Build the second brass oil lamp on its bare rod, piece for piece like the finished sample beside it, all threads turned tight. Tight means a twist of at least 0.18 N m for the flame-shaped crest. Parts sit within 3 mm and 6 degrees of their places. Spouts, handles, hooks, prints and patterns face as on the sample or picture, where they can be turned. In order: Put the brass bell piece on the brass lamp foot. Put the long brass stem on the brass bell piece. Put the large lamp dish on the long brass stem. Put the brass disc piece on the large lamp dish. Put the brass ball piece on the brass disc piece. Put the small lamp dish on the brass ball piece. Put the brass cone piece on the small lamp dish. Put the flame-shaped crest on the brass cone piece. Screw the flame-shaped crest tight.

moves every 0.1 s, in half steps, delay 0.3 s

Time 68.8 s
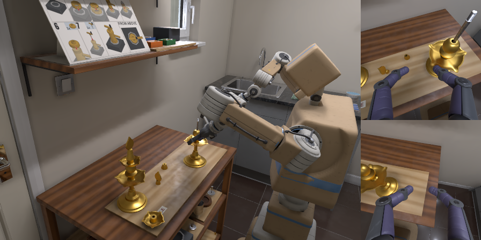C524 R564634570434571525535500594032t500475646i500524646e643560587 L526642505453573550574502567052t500534646i500466646e533568430

L456536401501462506500e500504511
L456536401502462505500e502504514
L453536400502460505500e496514511
L456536401501460506500e484528503
L456536401501462506500e480536496
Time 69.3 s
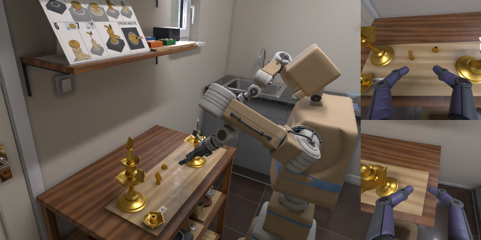C524 R564634570434571525535500594032t500475646i500524646e643561587 L512653478435569531546503589052t500534646i500466646e534566429

L456536401502462505500e478540486
L454536402502462505500e479540479
L455534404501462506500
L456534408501464506500e477544462
L460532411502464505500e476546447
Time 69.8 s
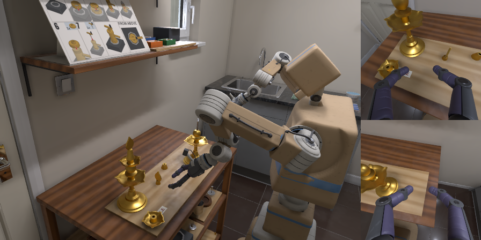C524 R564634570434571525535500594032t500475646i500524646e643560587 L500663452425565509514502599052t500534646i500466646e531572429

L469524431502472504500e482538451
L482516455501482502500
L490504478501492502500
L498502490501496502500
L500498496
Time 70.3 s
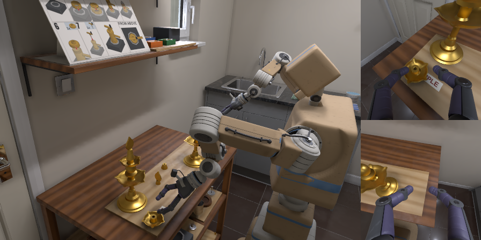C524 R564634569434571525535500594032t500475646i500524646e643561587 L489672429423562487483500599052t500534646i500466646e526583418

hold
hold
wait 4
L505496502
hold
hold
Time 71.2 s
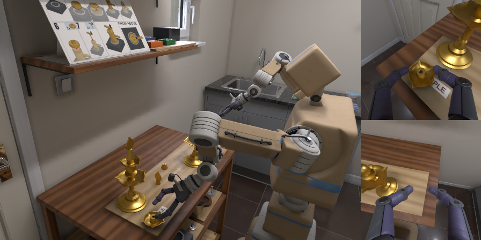C524 R564634569434571525535500594032t500475646i500524646e643561587 L487673426423562484479500598052t500534646i500466646e525584416

hold
L495510498t500496500i500505500
L490524498
L492534497t500496500
L499536498t500496500i500505500
L502530499t500496500i500505500
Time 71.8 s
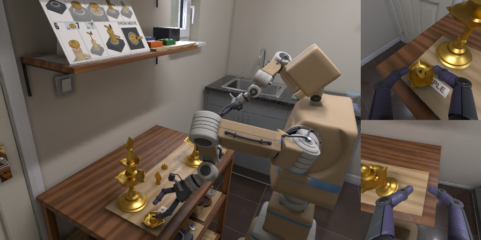C524 R564634569434571525535500594032t500475646i500524646e643561587 L487673426423562484479500598050t500534646i500467646e525585417

L502520499500500500500t500496500
L504508498t500493498i500511497
Lt500498500i500501500
Lt500493499i500512497
Lt500502502i500496502
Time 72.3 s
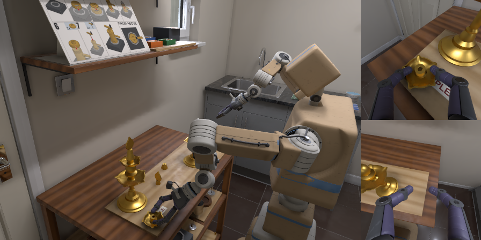C524 R564634569434571525535500594032t500475646i500524646e643561587 L485681426423562483479500598036t500527646i500474646e524591417

Lt500497501i500502501
Lt500497501i500496501
L502498499
Lt500495500i500498500
Lt500495500
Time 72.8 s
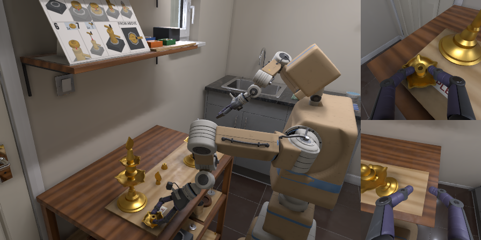C524 R564634569434571525535500594032t500475646i500524646e643561587 L486682426423562483479500598027t500522646i500479646e524592417

Lt500499500
Lt500492497i500512497
Lt500481491i500529488
Lt500471483i500542475
Lt500469481i500543472
L502496499t500468481i500544472
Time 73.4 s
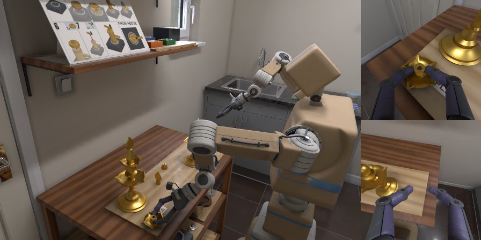C524 R564634569434571525535500594032t500475646i500524646e643561587 L486682426423562483479500598021t500516646i500479646e524592417

Lt500472483
hold
Lt500473484
hold
Lt500479489i500534481
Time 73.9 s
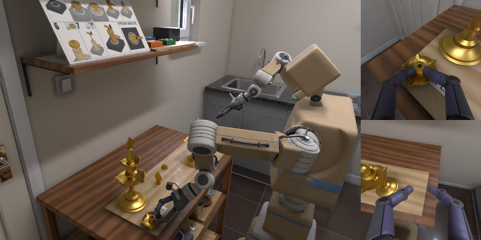C524 R564634569434571525535500594032t500475646i500524646e643561587 L486682426423562483479500598011t500511643i500484645e524592417

Lt500493497i500513495
Lt500501500i500499500
Lt500503500i500497500
Lt500504500i500495500
Lt500512501i500491501
Lt500513501
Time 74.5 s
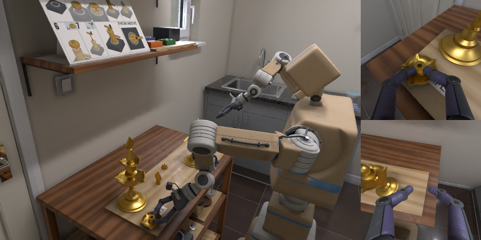C524 R564634569434571525535500594032t500475646i500524646e643561587 L486682426423562483479500598014t500513644i500482645e524592417

Lt500509501i500495501
L504494500t500504501
L509476500t500503501
L512458501t500503501
L513454501t500501501
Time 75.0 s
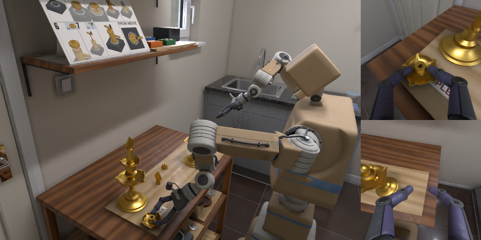C524 R564634569434571525535500594032t500475646i500524646e643561587 L486682426423562483479500598034t500525645i500474646e524592417

L512462501
L510474502t500499500
L505484502
L504492498
hold
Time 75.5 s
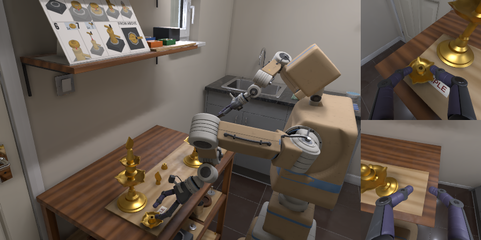C524 R564634569434571525535500594032t500475646i500524646e643561587 L488674426423562484479500598037t500528646i500474646e525586416

hold
hold
hold
L489508496t500498500i500503500
L479520492t500493498i500510498
L479532492t500497499i500504499
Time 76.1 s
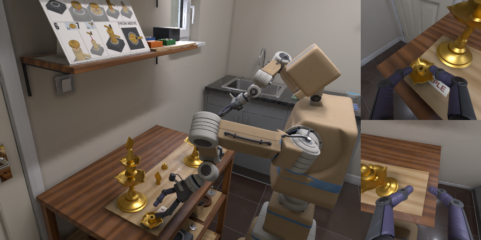C524 R564634569434571525535500594032t500475646i500524646e643561587 L488673426423562483479500598036t500527646i500474646e525585417

L489536494t500501500i500498500
L497530499i500495501
L502522499e494528492
L504510500
hold
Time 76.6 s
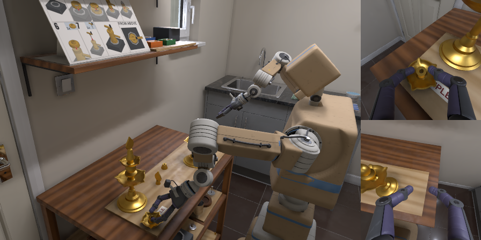C524 R564634569434571525535500594032t500475646i500524646e643561587 L484680425423562483479500598030t500524645i500478646e524589414

hold
Lt500496500i500504500
hold
Lt500496500
Lt500496500i500504500
Lt500496500i500504500
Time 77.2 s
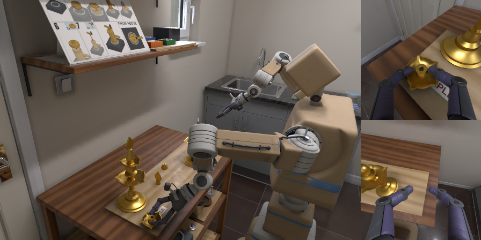C524 R564634569434571525535500594032t500475646i500524646e643561587 L484682425423562483479500598033t500525646i500476646e524593413

Lt500496500
Lt500501500i500504500
Lt500495498i500507498
Lt500481492i500526488
L503498501t500469484i500540475
Lt500467481i500543470
Lt500467481i500544470
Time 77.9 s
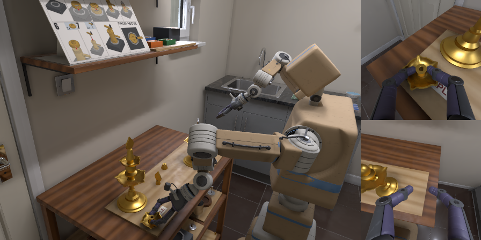C524 R564634569434571525535500594032t500475646i500524646e643561587 L484682425423562483479500598020t500520646i500483646e524593413

Lt500473486i500538477
Lt500484493i500528485
Lt500490497i500521491
Lt500491497i500520491
Lt500489496i500519492
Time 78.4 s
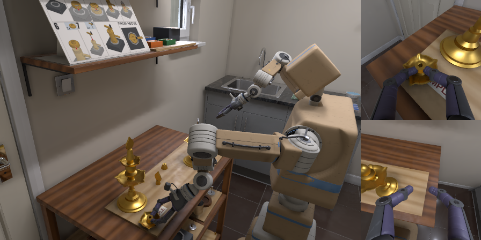C524 R564634569434571525535500594032t500475646i500524646e643561587 L484682425423562483479500598010t500513643i500486645e524593413

hold
Lt500486495i500519492
hold
hold
Lt500486494i500520491
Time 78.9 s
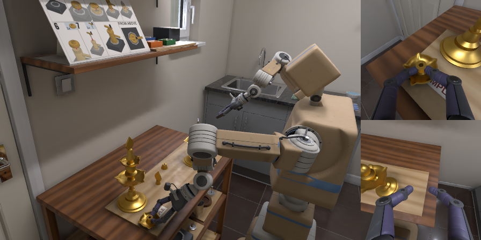C524 R564634569434571525535500594032t500475646i500524646e643561587 L484682425423562483479500598012t500515645i500487645e524593413

hold
Lt500490496i500516494
Lt500496499i500505498
Lt500501500i500499500
Lt500503500i500497500
Lt500505500i500495500
Lt500511500i500489500
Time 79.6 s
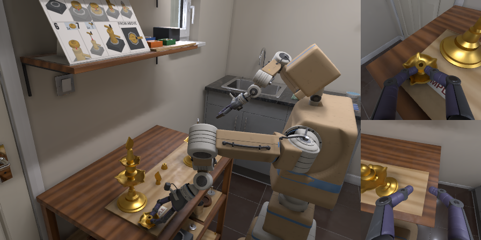C524 R564634569434571525535500594032t500475646i500524646e643561587 L484682425423562483479500598013t500515646i500486646e524593413

hold
Lt500506500
hold
Lt500502501i500498501
L504494500t500502501i500497501
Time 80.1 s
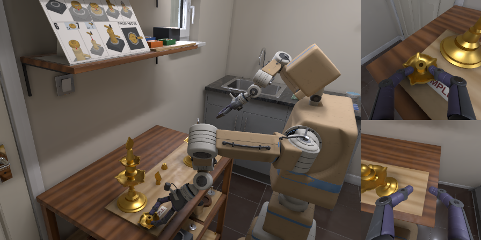C524 R564634569434571525535500594032t500475646i500524646e643561587 L484682425423562483479500598033t500525645i500476646e524593413

L509476500t500503501
L513458501i500497501
L513454501t500501500i500499501
L512462501t500499500i500501500
L509474500
L505484502
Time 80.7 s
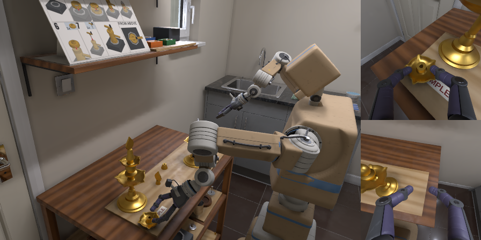C524 R564634569434571525535500594032t500475646i500524646e643561587 L485677425423562484479500598039t500528646i500473647e524590413

hold
hold
hold
hold
L504496498
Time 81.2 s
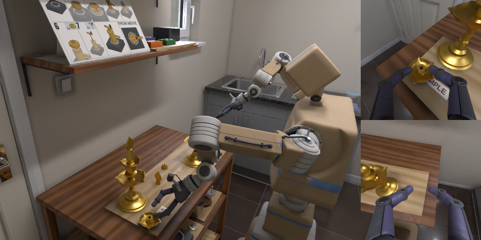C524 R564634569434571525535500594032t500475646i500524646e643561587 L486673426423562483479500598037t500527646i500473647e525586413

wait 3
L488508497t500499500i500502500
L476520495
L477532493i500501500
L488534497
L497530499e495534489
L503524501e495532489
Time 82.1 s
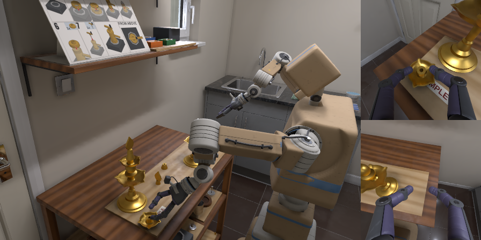C524 R564634569434571525535500594032t500475646i500524646e643561587 L483675425423562483478500598035t500526646i500475647e524587411

L504512498
hold
hold
hold
Lt500494500i500505500
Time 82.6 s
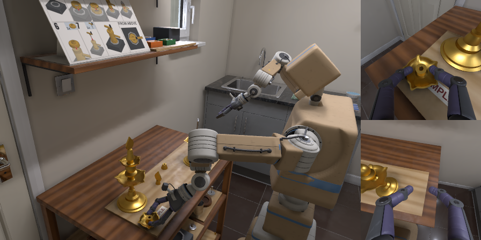C524 R564634569434571525535500594032t500475646i500524646e643560587 L482682425423562483479500598034t500526646i500475647e524594408

hold
Lt500494500i500505500
Lt500494500i500505500
Lt500499500i500505500
Li500505500
Lt500492497i500510497
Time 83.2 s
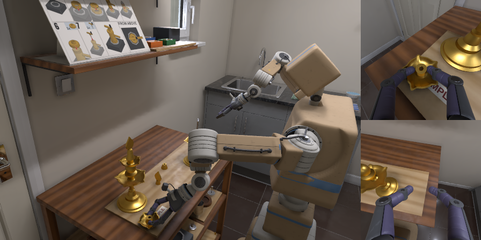C524 R564634569434571525535500594032t500475646i500524646e643560587 L482682425423562483479500598024t500520647i500480647e524594408

Lt500478490i500527486
Lt500466482i500541473
Lt500465480i500545469
hold
Lt500471485i500539476
Lt500484492i500524486
Lt500486493i500522487
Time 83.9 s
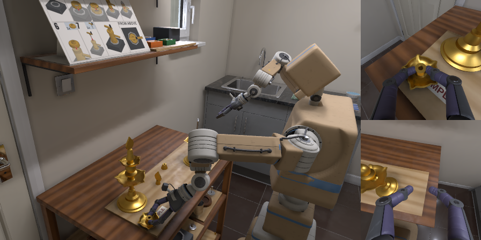C524 R564634569434571525535500594032t500475646i500524646e643560587 L482682424423562483479500598008t500512644i500487645e524594408

Lt500505505i500495505
Lt500504504i500496504
Lt500502504i500498504
Lt500498501i500501502
L502492499t500512500i500489501
L502476499t500522499i500479500
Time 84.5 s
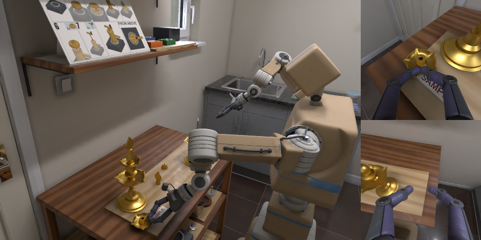C524 R564634569434571525535500594032t500475646i500524646e643560587 L482682425423562483479500598000t500508645i500492645e524594408

L502462499500504500500
L499466498500510496500t500509500i500489500e504478450
L498478496499518494500t500500501i500498500e513492415
L493488494498528490500e524500382
L492494493500534489500t500498500e537508363
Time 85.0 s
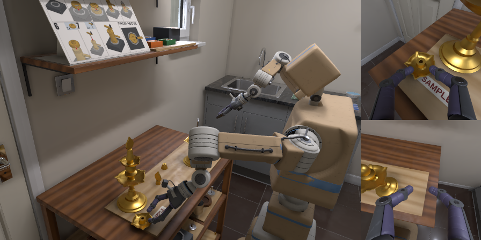C524 R564634569434571525535500594032t500475646i500524646e643560587 L482677425423562485481500598037t500528645i500475647e524591406

L488494492500536489500e551518365
L489496494501538488500e554524381
L489494496501540488500e552522405
L489494496501540488500e546522427
Re500506500 L489494496500538489500e538522448
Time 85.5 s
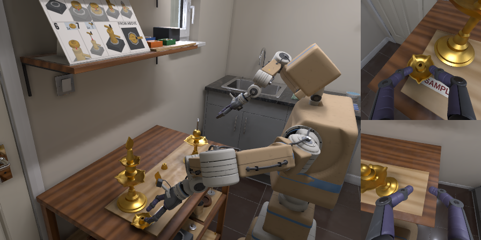C524 R564634569434571525535500594032t500475646i500524646e643560587 L479676423428569502505502600034t500526646i500475647e531592379

L489496496500534491500e528516464
L492496497499524494500e515512480
L497496497500516496500
hold
L502496499500504500500
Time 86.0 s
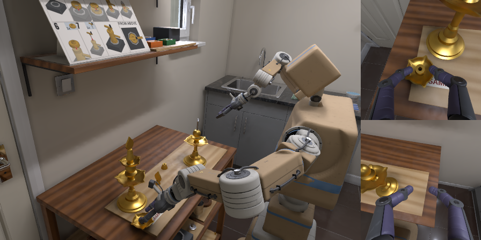C524 R564634569434571525535500594032t500475646i500524646e643561587 L476676423439575523536501593034t500525646i500475647e542597362

L502496499500502500500
hold
hold
hold
hold
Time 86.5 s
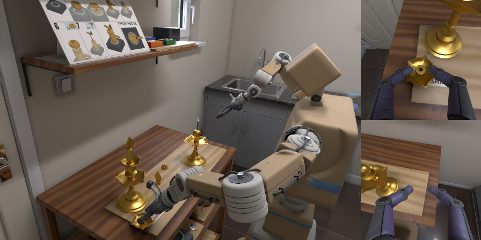C524 R564634569434571525535500594032t500475646i500524646e643561587 L476676422441577527541500591034t500525646i500475647e543598360

L499510503
L496522502
L496526502
L501520502
L503508501
L503500501
